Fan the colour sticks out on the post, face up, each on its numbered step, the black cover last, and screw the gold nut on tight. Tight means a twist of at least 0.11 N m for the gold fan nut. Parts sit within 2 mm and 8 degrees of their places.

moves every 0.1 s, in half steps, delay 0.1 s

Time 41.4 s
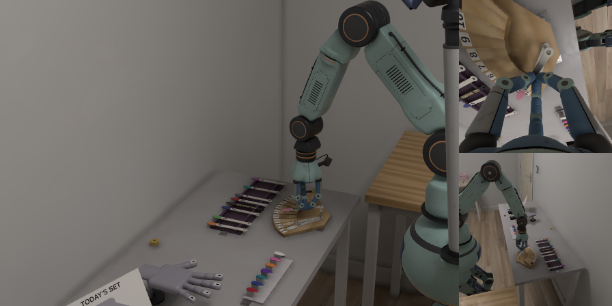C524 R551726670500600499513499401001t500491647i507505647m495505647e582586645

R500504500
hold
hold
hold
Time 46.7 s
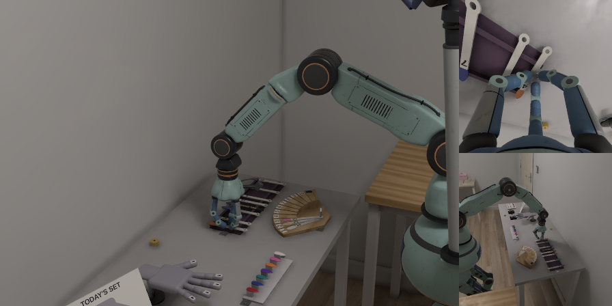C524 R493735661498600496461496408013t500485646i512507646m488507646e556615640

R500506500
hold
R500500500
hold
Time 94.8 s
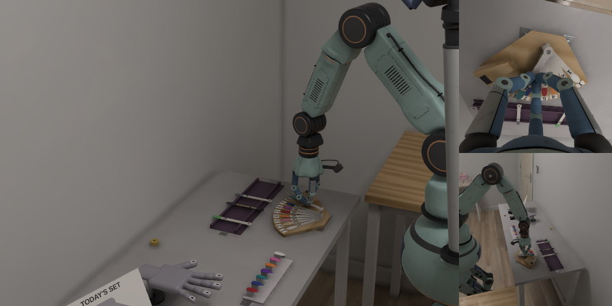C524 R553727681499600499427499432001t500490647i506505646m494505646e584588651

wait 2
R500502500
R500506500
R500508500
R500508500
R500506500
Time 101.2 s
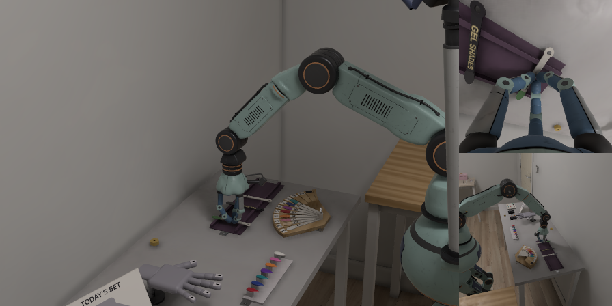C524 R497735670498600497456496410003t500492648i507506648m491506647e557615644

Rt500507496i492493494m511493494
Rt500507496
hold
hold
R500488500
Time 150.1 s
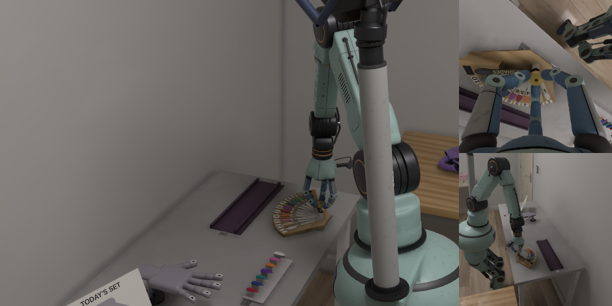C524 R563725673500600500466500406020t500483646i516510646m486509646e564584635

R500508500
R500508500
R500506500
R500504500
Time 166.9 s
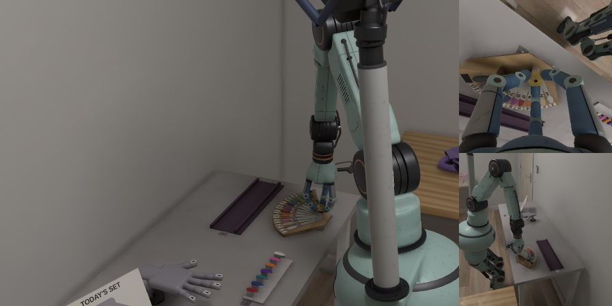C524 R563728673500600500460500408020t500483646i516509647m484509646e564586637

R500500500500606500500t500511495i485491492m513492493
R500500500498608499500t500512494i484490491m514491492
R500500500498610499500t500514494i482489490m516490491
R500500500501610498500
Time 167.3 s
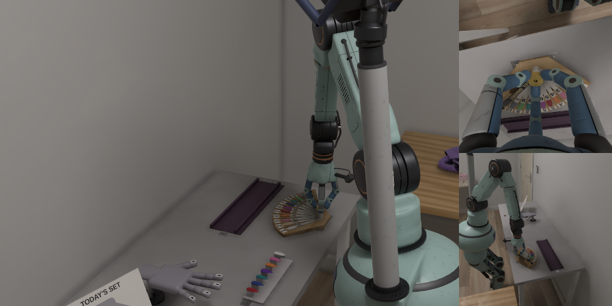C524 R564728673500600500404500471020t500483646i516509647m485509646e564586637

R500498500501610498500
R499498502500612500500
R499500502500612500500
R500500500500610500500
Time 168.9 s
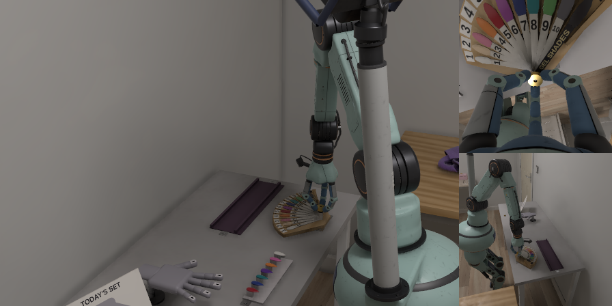C524 R563728673500600500600500509019t500483647i515509647m484509646e564586637

R500498500500612497500
R500498500500612500500
R500498500500610500500
R500498500500610500500t500513494i484490491m515491492
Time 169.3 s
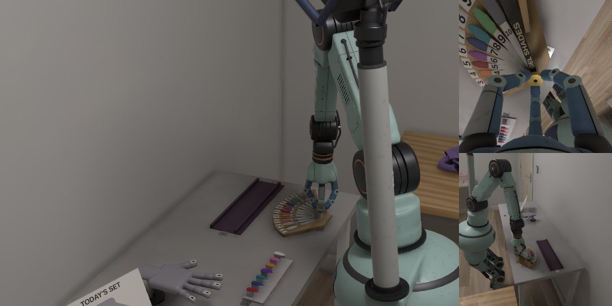C524 R563728673500600500573500432019t500483647i515509647m484509646e564586637

R500498500501594498500t500506498i493496497m507496497
R500498500501570498500t500499500i501500500m499500500
R500498500500542500500t500497500i502501500m498501500
R500500500t500496500i503502500m496502500
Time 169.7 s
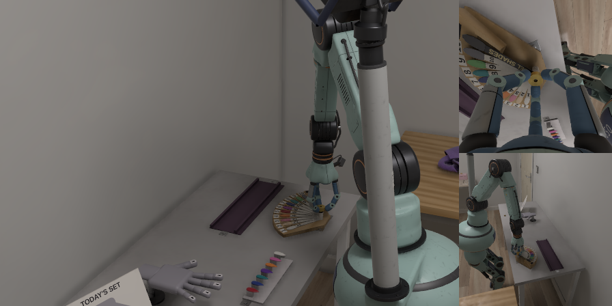C524 R563728673500600501523501403021t500482647i516510647m484510647e564586637

Rt500496499i503502499
Rt500497500
hold
hold
R500500500500484500500
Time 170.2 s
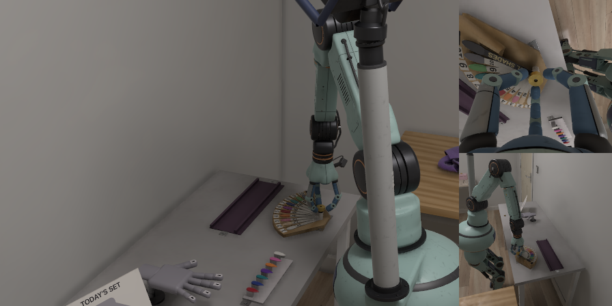C524 R563728673500600500516500401030t500477647i520512646m480512647e564586637

R500500500500462500500
R500500500500432500500
R500500500500406500500
R500500500500392500500
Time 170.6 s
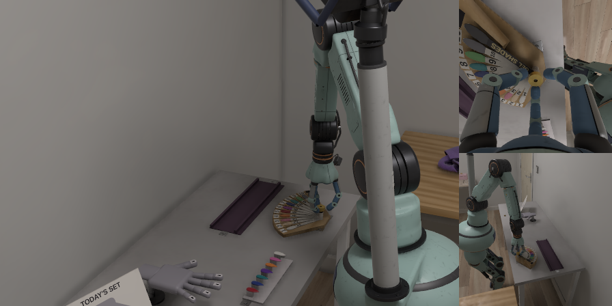C524 R563728673500600500544500410031t500477647i520512646m480512647e564586637

R500500500499390502500
R500500500499390502500
R500500500500390500500
R500500500500390500500
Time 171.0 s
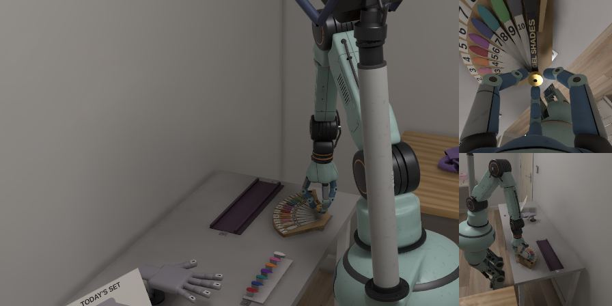C524 R563728673500600500592500461031t500477647i520512646m480512647e564586637

R500500500500390503500
R500500500500390503500
R500500500500390500500
R500500500500390500500
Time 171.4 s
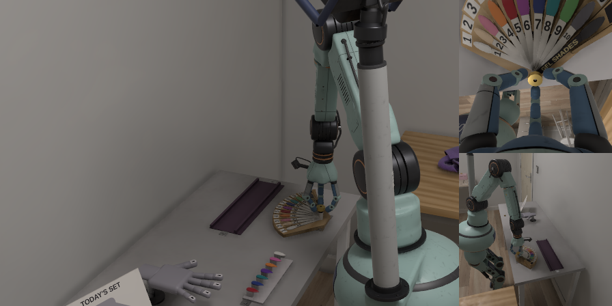C524 R563728673500600500591500542031t500477647i520512646m480512647e564586637

R500500500500390500500
R500500500500388500500
R500500500499390502500
R500500500499390502500
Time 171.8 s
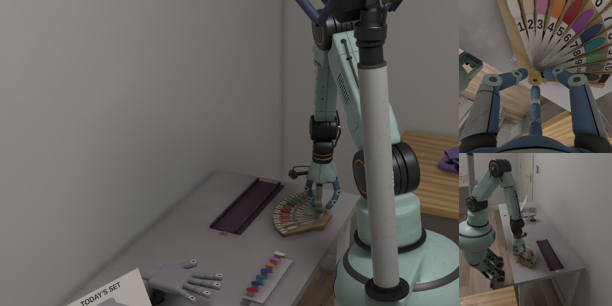C524 R563728673500600500520500598031t500477647i520512646m480512647e564586637

R500500500500390500500
R500500500500388500500
R500500500499390502500
R500500500499390502500
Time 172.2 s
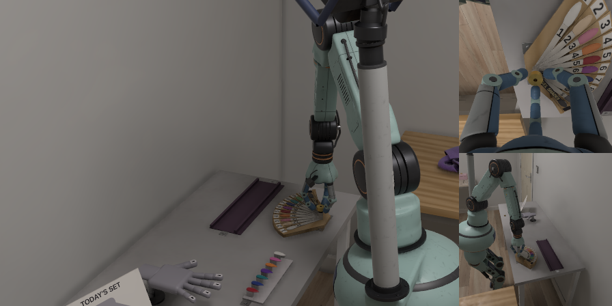C524 R563728673500600500449500586031t500477647i520512646m480512647e564586637

R500500500502390501500
R500500500502388501500
R500500500500390500500
R500500500500390500500
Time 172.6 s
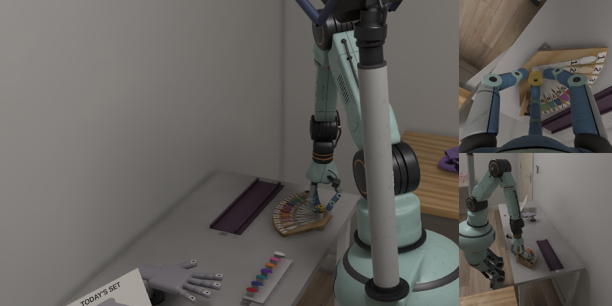C524 R563728673500600500400500509031t500477647i520512646m480512647e564586637

R500500500500388500500
R500500500500390500500
R500500500500394500500
R500500500499418502500
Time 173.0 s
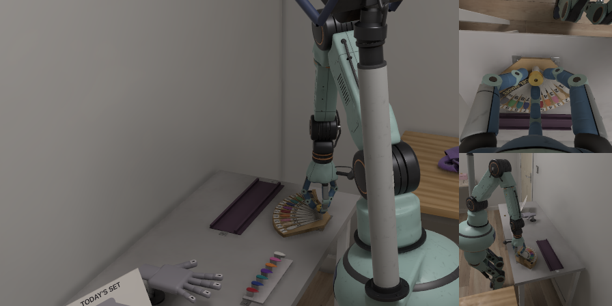C524 R563728673500600500420500440031t500477647i520512646m480512647e564586637

R500500500499446502500t500505500i496497500m505497500
R500502500500462500500
R500502500500470500500t500506500m505497500
R500500500502482501500t500506500i496498500m505497500
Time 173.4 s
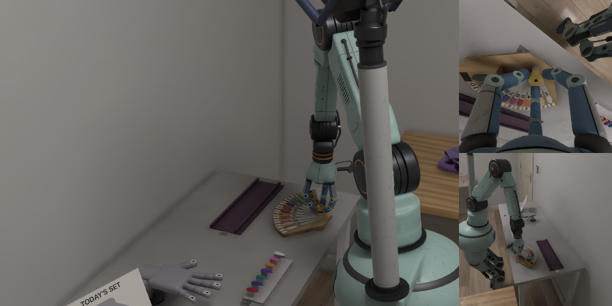C524 R563728673500600500466500406024t500481647i518510647m483510647e564586637

Rt500503498i497498498m504498498
Rt500508496i490494495m511494494
Rt500513493i484490491m517491490
Rt500514493i483490490m519490489
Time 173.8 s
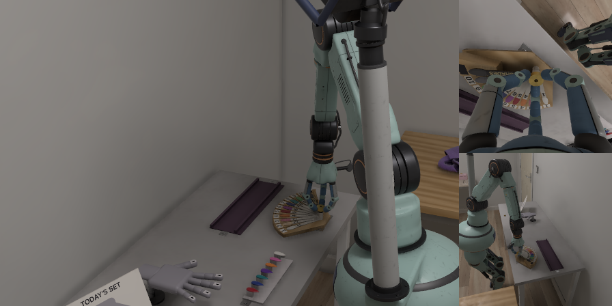C524 R563728673500600500473500404021t500482647i516510646m484509647e564586637

hold
R501500498500504500500
R500500497498524499500i484491491m518491490
R498498499498550499500
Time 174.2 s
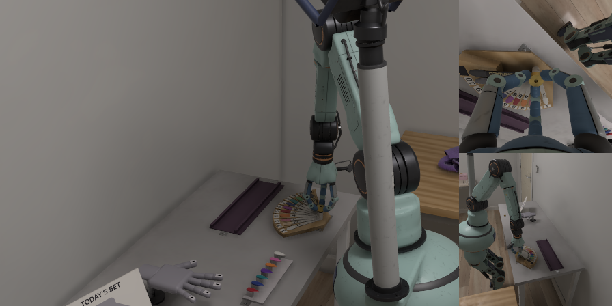C524 R563728673500600500470500405019t500483646i516509646m485508646e564586637

R500500500500578500500
R501500498500598500500
R500498500500608500500
R498500499498610499500
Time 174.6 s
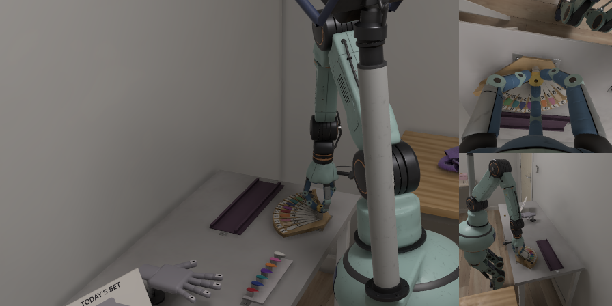C524 R564728673500600500420500440019t500483646i516507646m485509646e564586637

R498500499500612497500i482494491m516489490
R498498499501610498500
R498498499500610500500
R500498500500612500500
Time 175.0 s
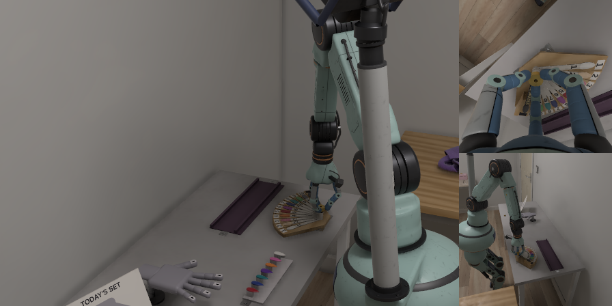C524 R564728673500600501402500520019t500483646i516508646m485509646e564586637

R499498502500610500500
R499498502500610500500
R499498502500610500500
R499498502500612500500
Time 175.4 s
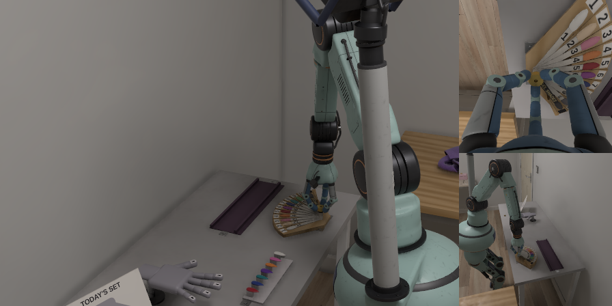C524 R564728673500600500448500586019t500483646i516508646m485509646e564586637

R499498502500612500500
R499498502500610500500i482495491m517489490
R499498502500610500500
R500498503500612500500
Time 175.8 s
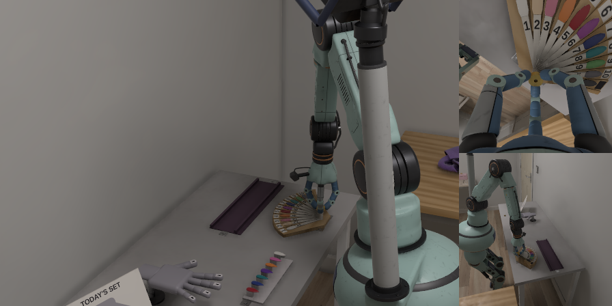C524 R563728673500600500529500596019t500483646i516508646m485508646e564586637

R500498503500612500500
R502498501500610497500
R502498501500608497500
R502498501500610500500i484492491
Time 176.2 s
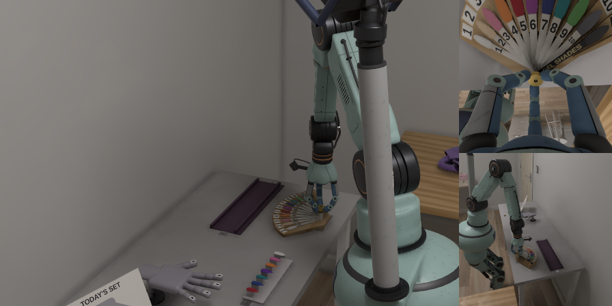C524 R563728673500600500591500542019t500483646i515510646m484507646e564586637

R502498501500610500500
R502498501501612498500m519492489
R500498500501612498500
R501498498500610500500
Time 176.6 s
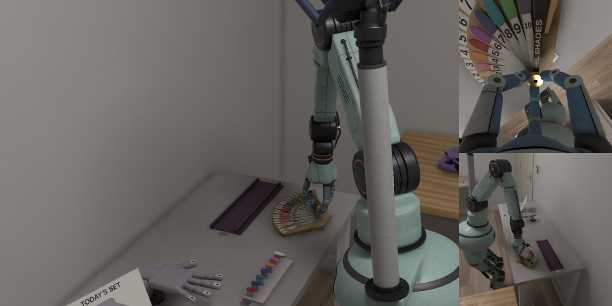C524 R563728673500600500592500461019t500483646i515510646m484507646e564586637

R503498500500610500500
R501498498498608499500t500510495i488494494m514493492
R501498498498590499500t500504499i496498499m505498498
R501498498501564498500t500499500i501501500m499500500
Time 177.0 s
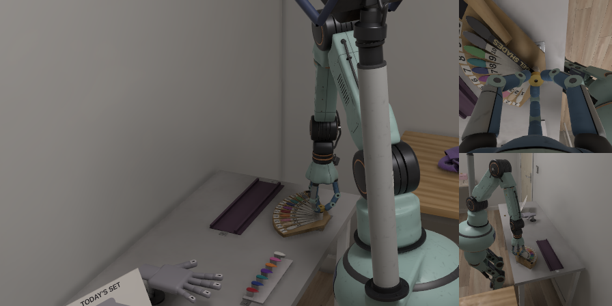C524 R563728673500600500536500407020t500482646i515509646m484508646e564586637

R501498498501534498500t500497500i502502500m497501500
R500500500500512500500t500496500i503503500m497502500
R500500500
Ri501501500m498502500
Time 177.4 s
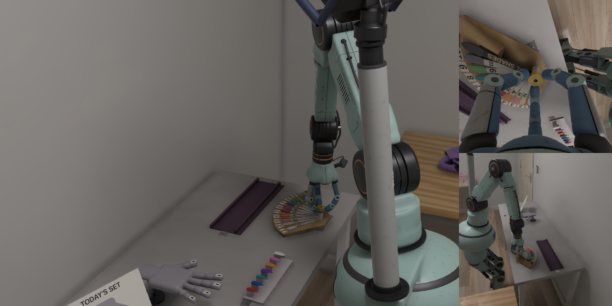C524 R563728673500600500514500401027t500479647i518511646m481510647e564586637

Rt500499500i501500500
hold
R500500500500496500500i501500500m500501500
R500500500500484500500t500499500i501500500
R500500500500466500500
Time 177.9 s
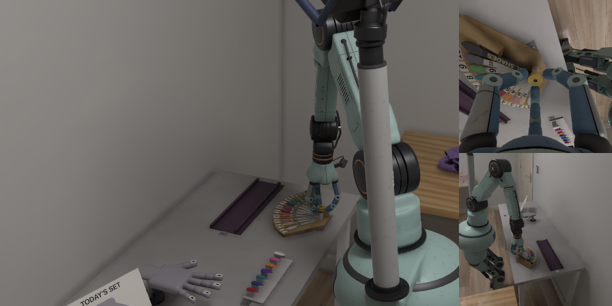C524 R563728673500600500515500401030t500477647i519512646m480511647e564586637

R500500500500434500500
R500500500500406500500
R500500500500392500500
R500500500499390502500
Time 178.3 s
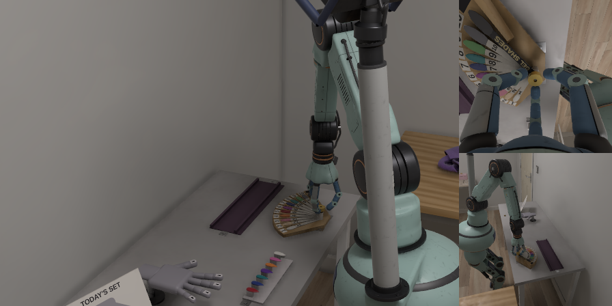C524 R564728673500600500550500413031t500476647i520512646m480512647e564586637

R500500500499390502500
R500500500500390500500
R500500500502390501500
R500500500500390503500
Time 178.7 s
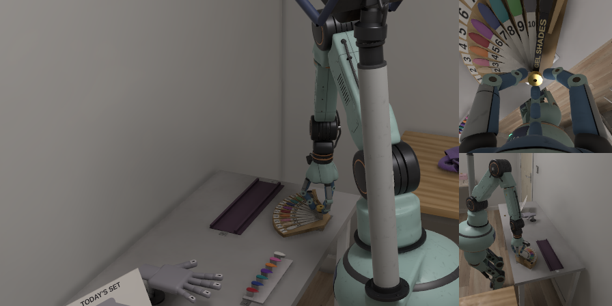C524 R564728673500600500599500489031t500476647i520512646m480512647e564586637

R500500500499390502500
R499500502500390500500
R499500502500390500500
R500500500500390500500
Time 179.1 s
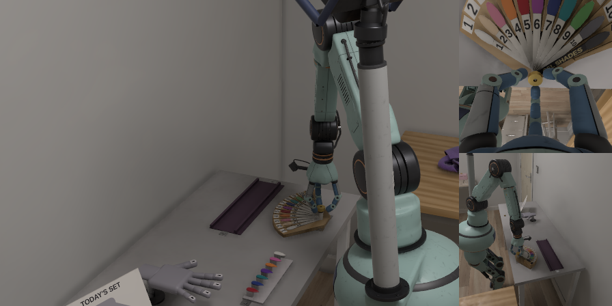C524 R563728673500600500582500558031t500476647i520512646m480512647e564586637

R501500498500388500500
R500500500499390502500
R500500500499390502500
R500500500500390500500
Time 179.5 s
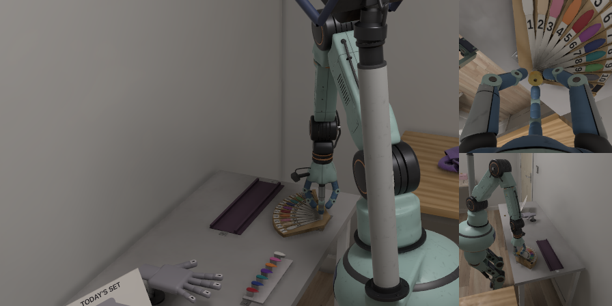C524 R563728673500600500511500599031t500476647i520512646m480512647e564586637

R500500500502390501500
R500500500499390502500
R500500500500388500500
R500500500500388500500
